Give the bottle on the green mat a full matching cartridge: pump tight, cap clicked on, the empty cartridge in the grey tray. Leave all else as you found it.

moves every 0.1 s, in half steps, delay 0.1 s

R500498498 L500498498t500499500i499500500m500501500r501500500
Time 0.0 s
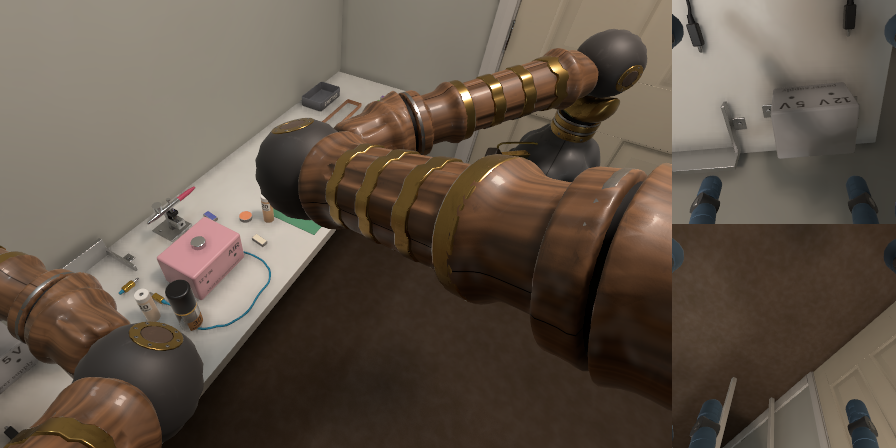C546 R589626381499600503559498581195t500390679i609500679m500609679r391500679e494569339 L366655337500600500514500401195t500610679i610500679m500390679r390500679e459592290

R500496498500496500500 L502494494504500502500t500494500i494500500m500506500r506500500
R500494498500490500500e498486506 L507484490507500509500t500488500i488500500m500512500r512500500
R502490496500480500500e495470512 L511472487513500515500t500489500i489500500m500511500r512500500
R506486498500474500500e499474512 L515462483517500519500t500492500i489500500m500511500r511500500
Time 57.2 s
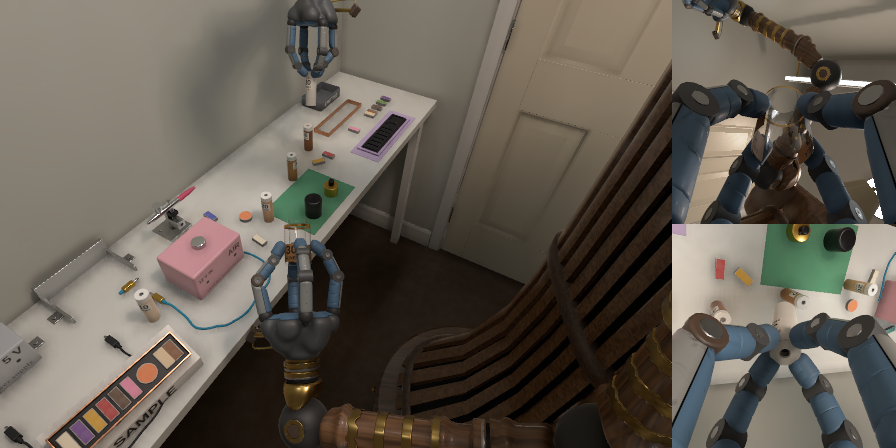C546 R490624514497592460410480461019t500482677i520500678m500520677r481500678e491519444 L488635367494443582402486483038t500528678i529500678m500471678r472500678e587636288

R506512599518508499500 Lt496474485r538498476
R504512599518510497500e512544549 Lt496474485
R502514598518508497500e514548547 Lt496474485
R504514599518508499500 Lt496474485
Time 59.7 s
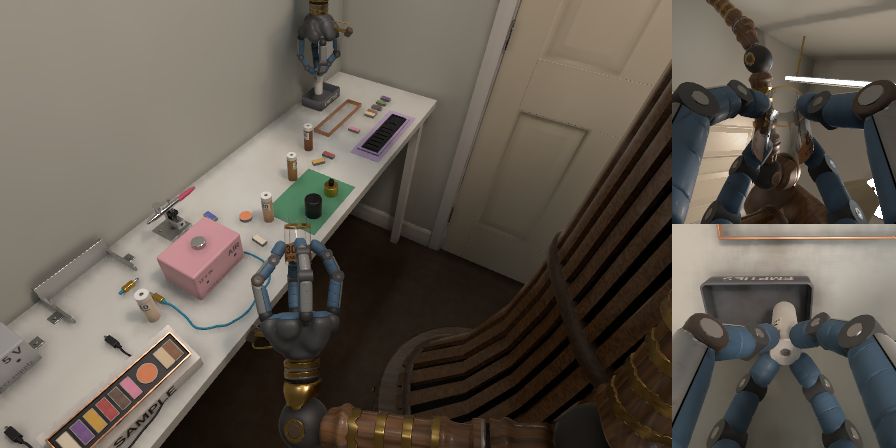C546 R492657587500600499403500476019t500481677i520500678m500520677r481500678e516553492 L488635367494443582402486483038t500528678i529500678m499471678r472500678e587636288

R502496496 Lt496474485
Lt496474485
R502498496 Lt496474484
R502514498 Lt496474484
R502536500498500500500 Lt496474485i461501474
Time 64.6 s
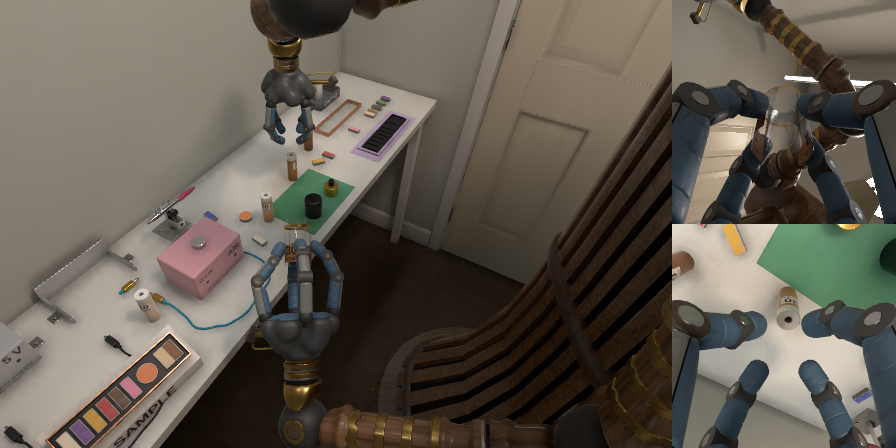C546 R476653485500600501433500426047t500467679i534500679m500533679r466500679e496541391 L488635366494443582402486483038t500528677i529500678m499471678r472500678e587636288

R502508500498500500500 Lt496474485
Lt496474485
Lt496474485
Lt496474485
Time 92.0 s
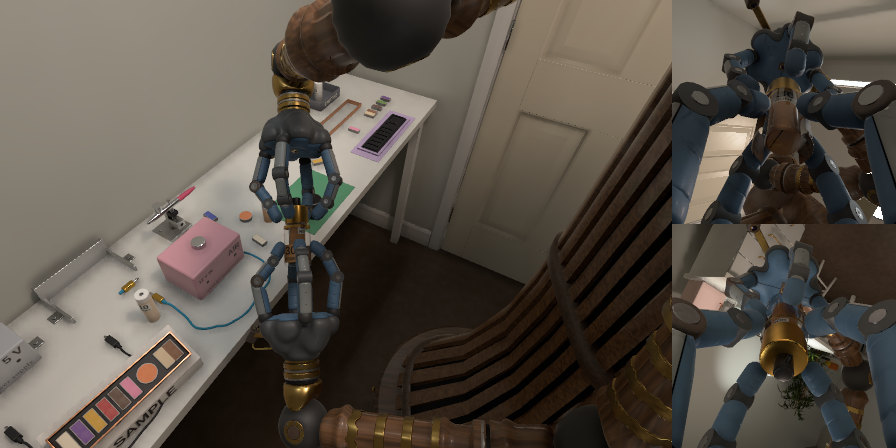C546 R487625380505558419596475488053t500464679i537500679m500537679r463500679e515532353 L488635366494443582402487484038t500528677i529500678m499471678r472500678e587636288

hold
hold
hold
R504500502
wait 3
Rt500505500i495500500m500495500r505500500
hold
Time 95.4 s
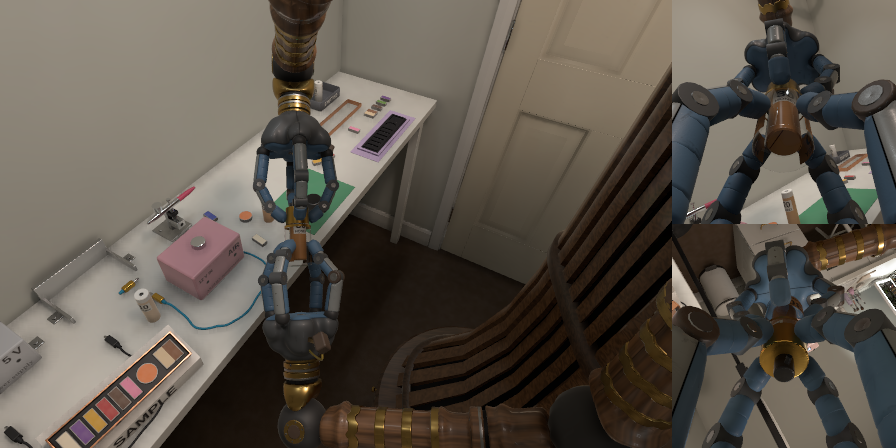C546 R487626380505557418514418444033t500474678i526500678m501527678r474500678e506512367 L488635367495442582593468483038t500528677i529500678m499471678r472500678e588637295

R504498502502522468500e498498504 L504500502494448576500
R502498502503524466500 L502500502494448576500
R502498500503524466500 L502498500494448574500
R502498502500522468500e500506496 L500498500494448574500
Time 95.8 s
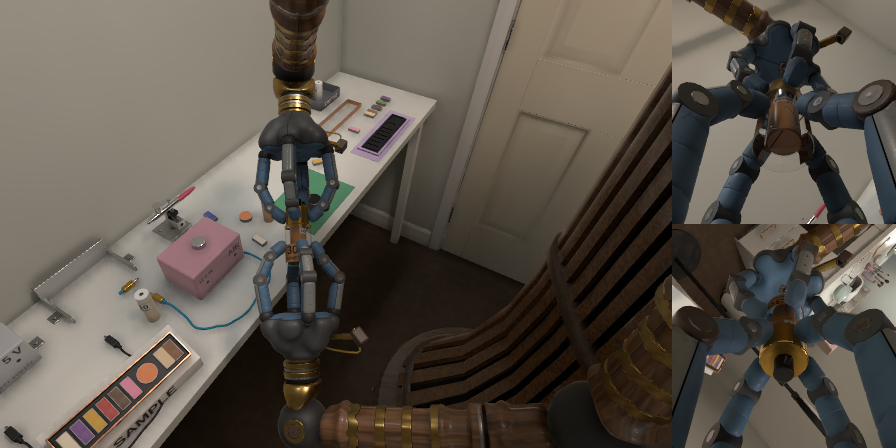C546 R487626380505558418482420443033t500474678i526500678m501527678r473500678e506511368 L488635367495443582594526524038t500528677i529500678m499471678r472500678e588637296

R504498502500522468500 L502498502494448576500
R504498502502524468500 L502498502494448576500
R504498502502524468500 L500498502494448574500
R504498502503524464500 L500498502495452566500
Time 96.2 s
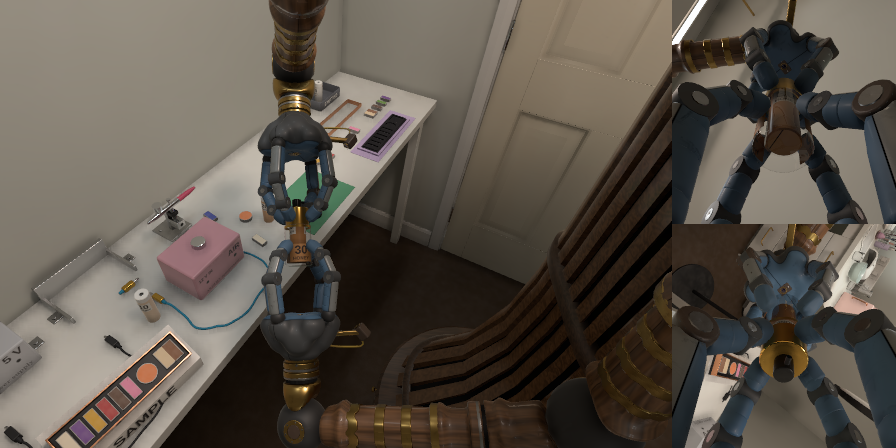C546 R487626380505557418453429447033t500474678i526500678m500527678r473500678e506510368 L488635367495443582548570552038t500528678i529500678m499471678r472500678e588637297

R502498502501528460500 L502498500496462554500t500474485m503540475r538498475
R504496502500522468500i468503480m496467480r532496480 L502498500497476534500
R504496502 L500498500499488514500m506540475r539496474
R504498502500502496500
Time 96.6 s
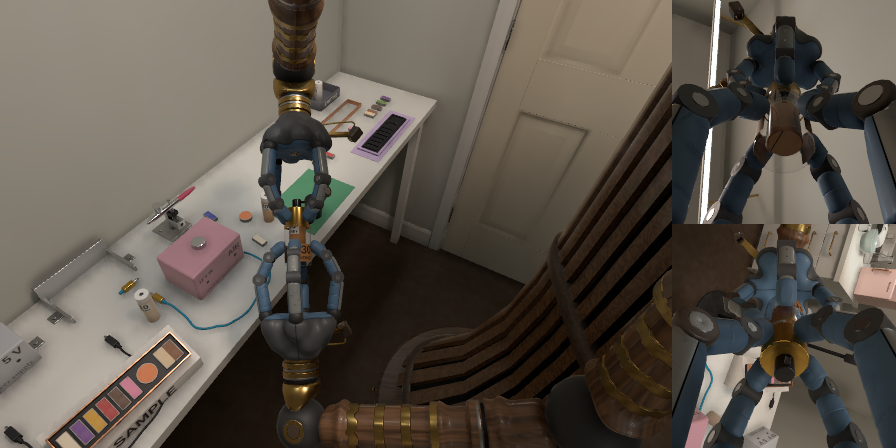C546 R487626380505557418429444457033t500474678i526498678m502527678r474502678e505508371 L488635367496443582504582557037t500528677i528498677m497471678r471502678e588637298

Ri467505479m494467480r532494480
Rt500520489i468504481m496469481r530496482 Li460505473m507540474r539495473
R504498502499494510500t500510495i484503492m497484492r515497492
R504498502498482524500t500499500i499500500m500499500r501500500e503514492
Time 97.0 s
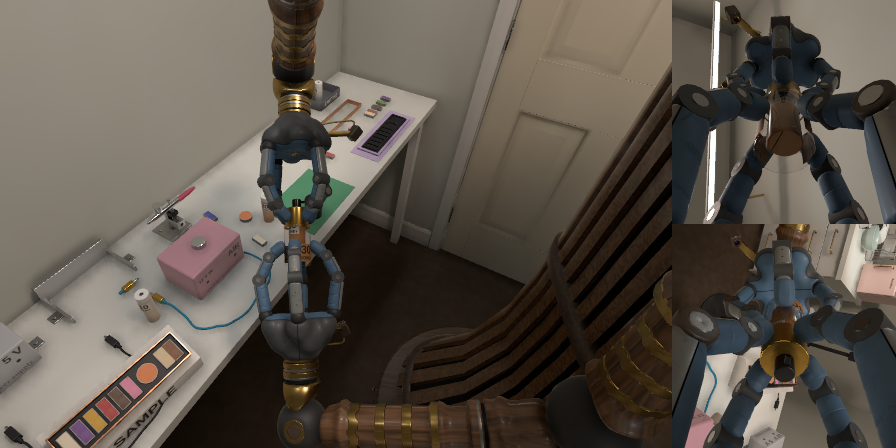C546 R487626380505557418426447458033t500474678i526498678m502527678r474502678e505508371 L488635367495443582500582557037t500528677i528498677m496471678r471502678e588637298

R504498502498482524500i501500500m500501500r499500500
R504498502t500499500i501500500m500501500r499500500 L502498502
Rt500499499i502500499m501501499r499500499
Rt500497499i503499499m501502499r498500499
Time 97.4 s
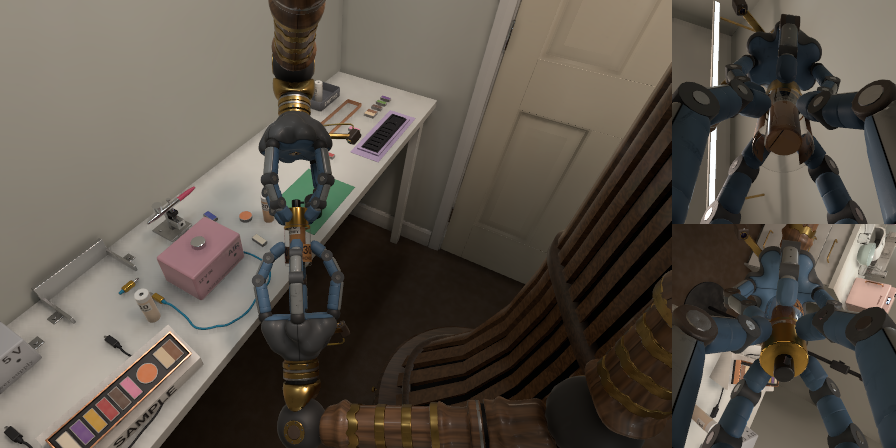C546 R487626380505558418439437452037t500472678i528499679m502529679r471502679e505510369 L488635367495443582499582557038t500528678i529500678m500471678r472500678e588637298

Rt500490500i510500500m500509499r491499499
Rt500488501i512501500m498512500r487499499 Lr538497475
Rm498509500r490499500
Rr495499501
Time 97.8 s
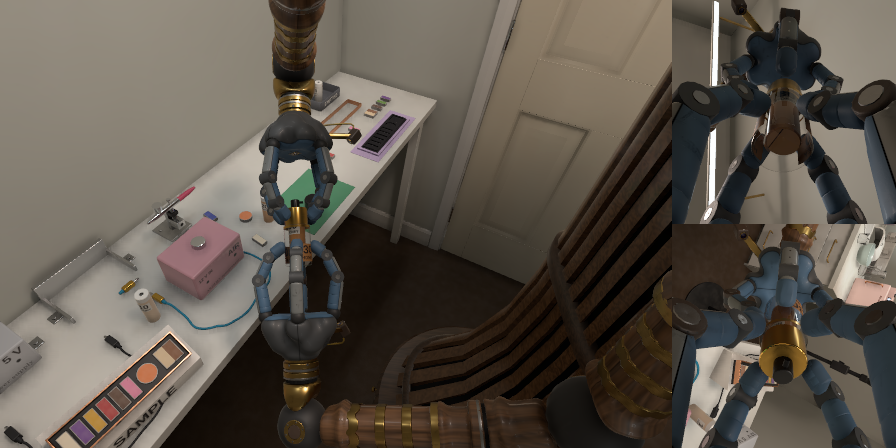C546 R487626380505557418439437452054t500463678i536499678m502537678r463501678e505510369 L488635367495443582499582557038t500528678i529501678m501471678r472499677e588637298

hold
hold
R500486520r501500500 Li458501472m502540475r537499476
R499472544
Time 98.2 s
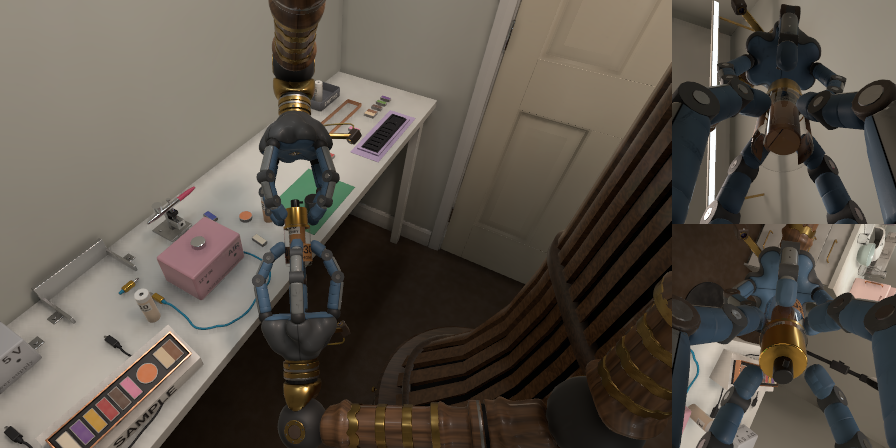C546 R487625380505557418439437452062t500459679i541499678m501541678r458500679e505510369 L488635367495443582499582557038t500528678i529501678m501471678r472499677e588637298

R499464568504500500500
R500468584510500501500
R504498583520502502500
R508532575530502500500
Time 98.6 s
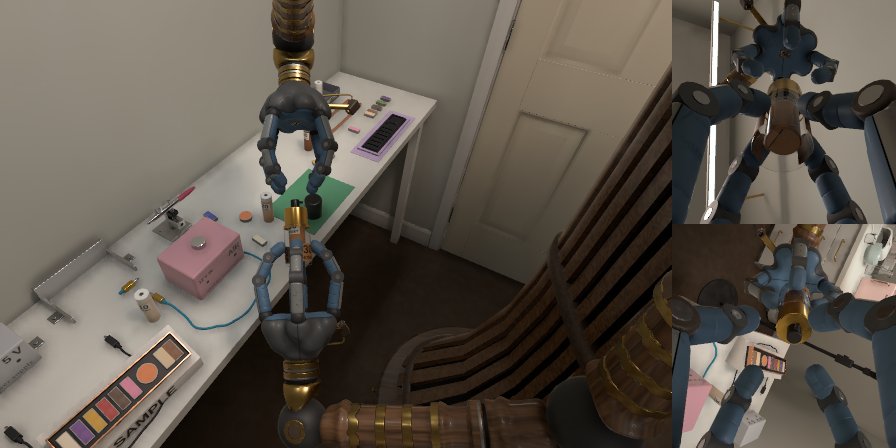C546 R487619394505561421439439450062t500459679i541499678m501541678r459500679e503506375 L488635367495443582499582557038t500528678i529501678m500471678r472500677e588637298

R511546567536502501500e508534475
R509548565538504501500e513538465 Li458500471m501540474
R509548565538504501500
R509548567538502501500
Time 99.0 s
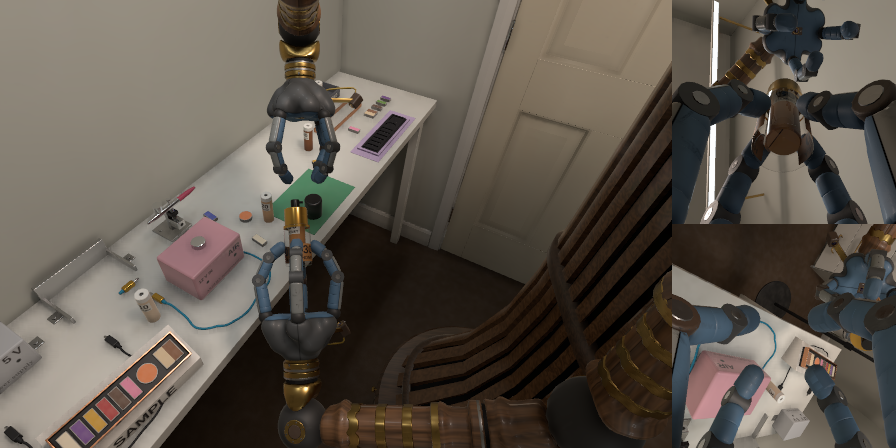C546 R488630412502581441437455436062t500459679i541499678m501541678r459500679e504512371 L488635367495443582499582557038t500528678i529500678m500471678r472500677e588637297

R509550569538502501500
R509550569538504501500
R509550567540504503500
R511552567540504503500
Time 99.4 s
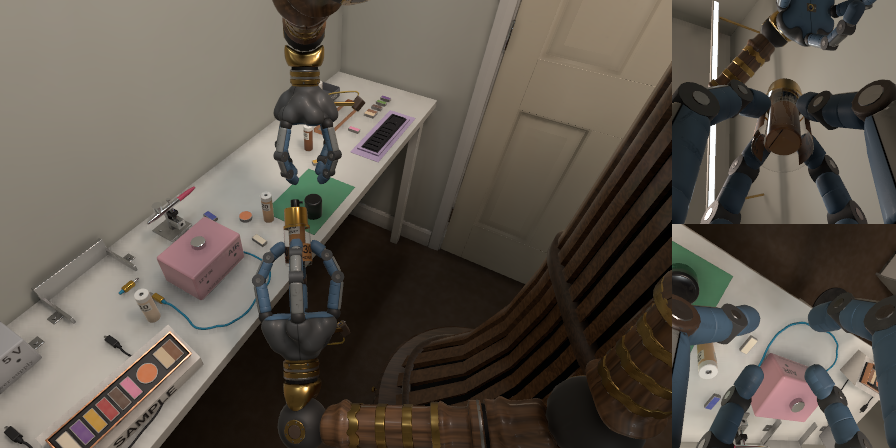C546 R490641428501594465436474428062t500459679i541499678m501541678r459500679e506521366 L488635367495443582499582557038t500528678i529500678m500471678r472500677e588637298

R511552565538504501500
R509556563538504501500
R506572553532502502500e526578476
R505582537522502502500e521580488
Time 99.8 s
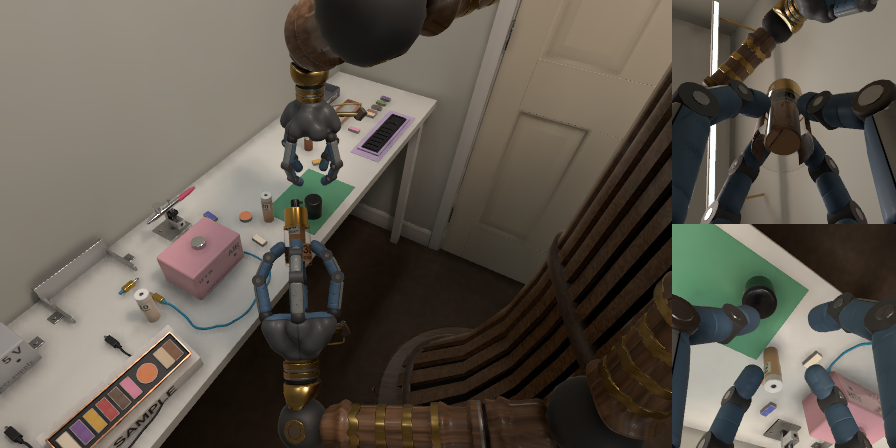C546 R491654443500600492434494425062t500459679i541499678m501541678r459500679e511534359 L488635367495443582499582557038t500528678i529500678m500471678r472500677e588637298

R504570520512500501500
R503550508
R504526502
R504508500
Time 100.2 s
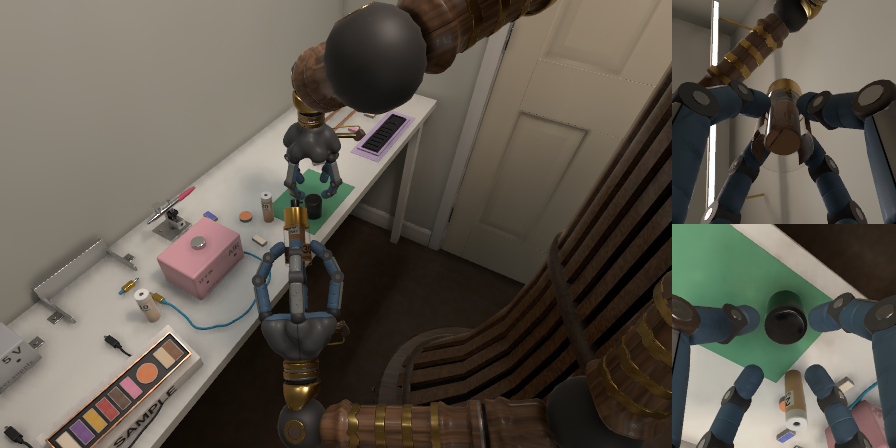C546 R492667447500600499434499425062t500459679i541499678m501541678r459500679e513547359 L488635367495443582499582557038t500528678i529500678m500471678r472500677e588637298

Li458500471r537500476
hold
R502502500
R502518500502500500500
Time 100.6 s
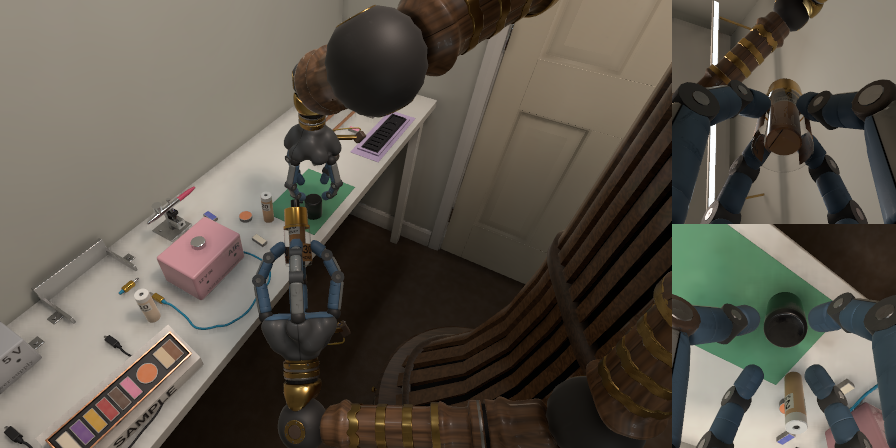C546 R492668447500600499434499425062t500459679i541499678m501541678r459500679e514548359 L488635367495443582499582557038t500528678i529500678m499471678r472500677e588637297

R502534500
R502546500
R502550500
R502544500
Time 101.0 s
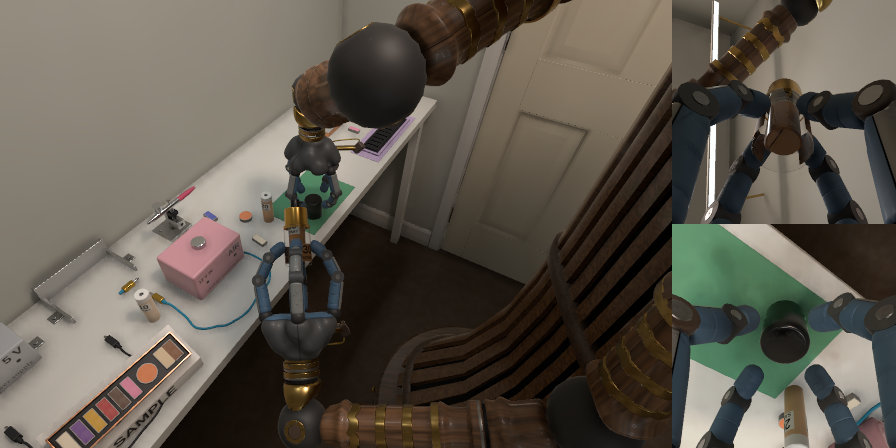C546 R492676447500600500434500425062t500459679i541499678m501541678r459500679e514552360 L488635367495443582499582557038t500528678i529500678m499471678r472500677e588637298

R502534498
R502518498
hold
hold
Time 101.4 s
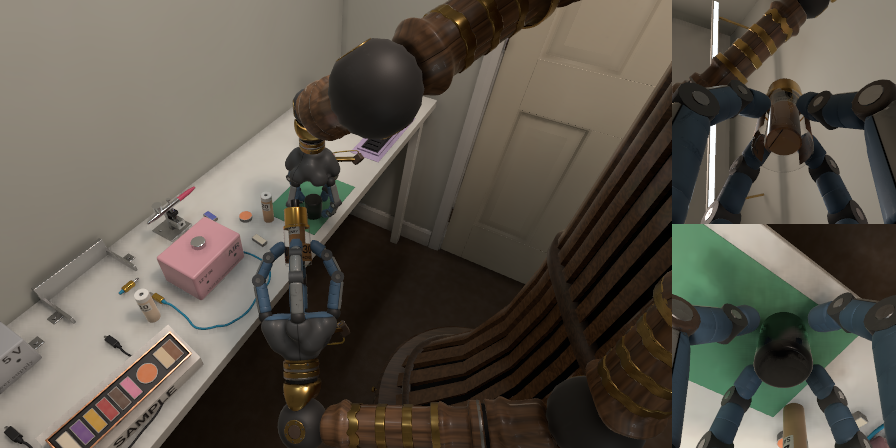C546 R492683446500600500434500425062t500459679i541499678m501541678r459500679e515557361 L488635367495443582499582557038t500528678i529500678m499471678r472500677e588637297

R502498502500502500500t500502500i498501500m499498500r503500500
Rt500504500i496501500m499496500r505500500
Rt500504500r505500500
R504500502t500504500i496500500m500496500r505500500
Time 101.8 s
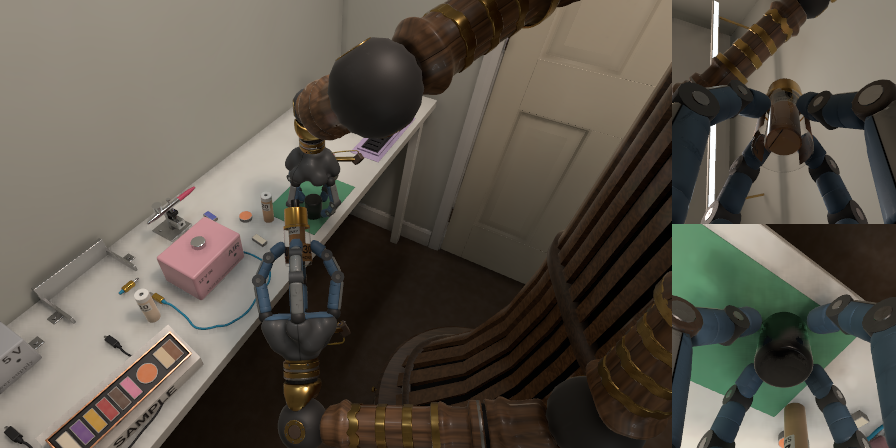C546 R492682447500600500434500425057t500462678i539500678m500539678r462500679e515556361 L488635367495443582499582557038t500528678i529500678m499471678r472500677e588637298

Rt500504500i496500500m500496500r505500500
Rt500504500i496500500m500496500r505500500
Rt500504500i496500500m500496500r505500500
Rt500504500i496500500m500496500r505500500
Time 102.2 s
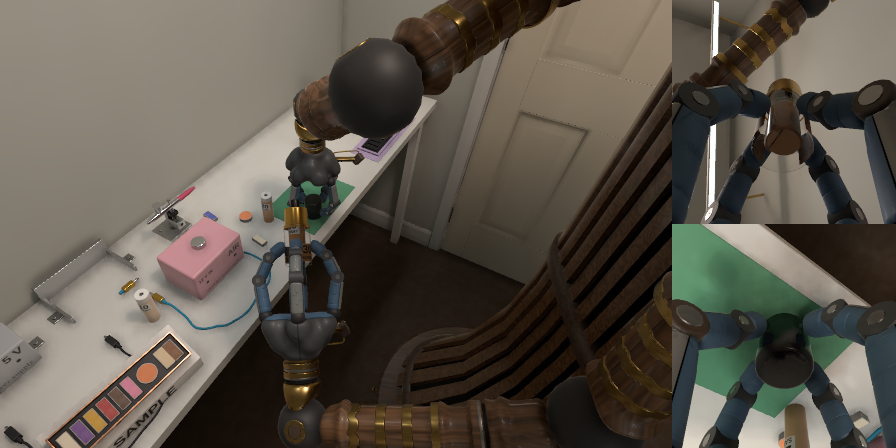C546 R492683447500600500434500425048t500467678i534500678m500534678r468500679e515557361 L488635367495443582499582557038t500528678i529500678m499471678r472500677e588637298

Rt500504501i496500501m500496501r505500500
Rt500504500i501500500m500496500r501500499
Rt500505497i492500496m500492496r509500495
Rt500516491i476500487m500476487r525500486
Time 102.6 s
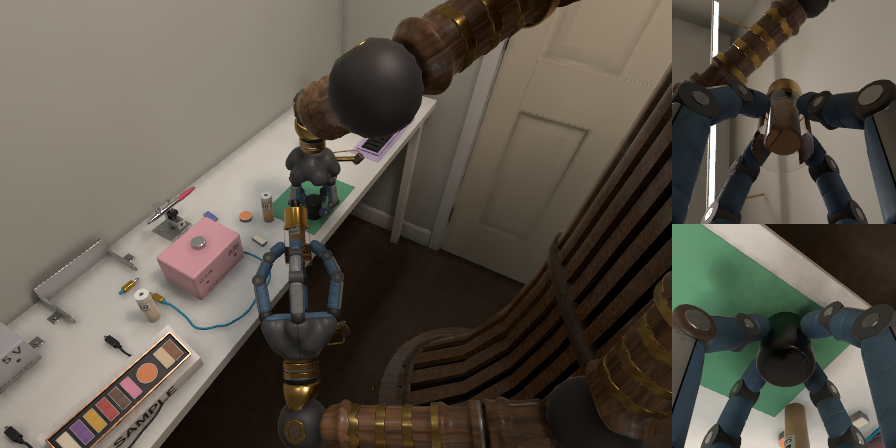C546 R492682447500600500434500425042t500470679i533500679m500532679r470500679e515556361 L488635367495443582499582557038t500528678i529500678m499471678r472500677e588637298

Rt500525484i462500477m500463476r538500476
R502496502t500527484i460500475m500461475r540500474
R502480502e502498496
R502462500r539500475e501482490
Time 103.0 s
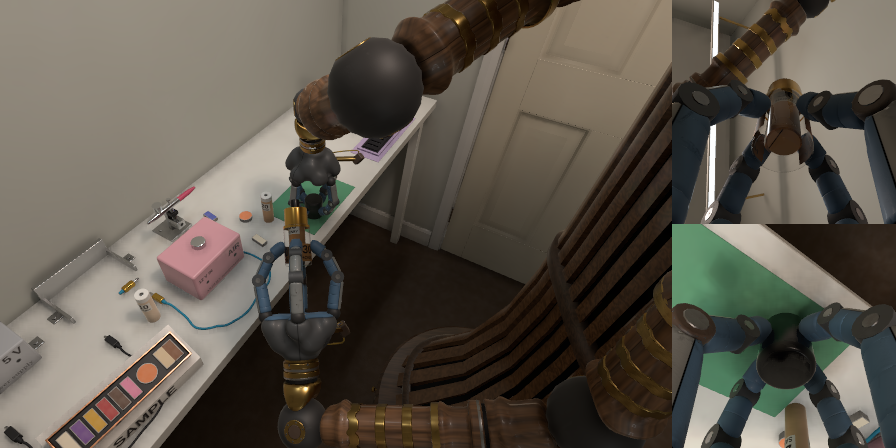C546 R492682447500600500434500425038t500472677i530500677m500530678r472500678e515556361 L488635367495443582499582557038t500528678i529500678m499471678r472500677e588637298

R502438500i462499476e497462488
R502418500
R501406492494500500500
R499404482486500499500
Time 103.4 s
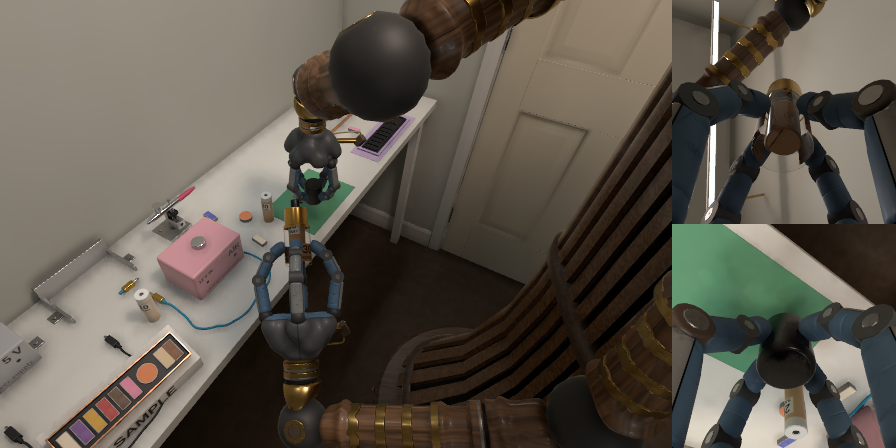C546 R492667446500600500434500425038t500472677i530500677m500530678r472500678e515549358 L488635367495443582499582557038t500528678i529500678m499471678r472500677e588637298

R496412470476502496500
R493424459468502494500
R494432453466502495500 L502498502
R494438449464502495500e471446538
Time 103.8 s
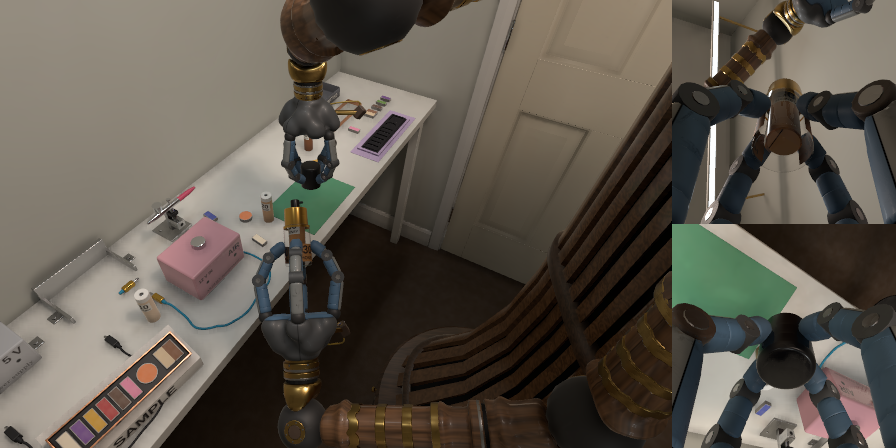C546 R490648438502598482433487427038t500472677i531500677m500530678r472500678e510531360 L488635367495443582499582557038t500528678i529500678m499471678r472500677e588637298

R492440449462502495500 Le496502496
R492442449462504495500 Li457500470m501540475r536499477
R494442449462504495500
R494442449462502495500
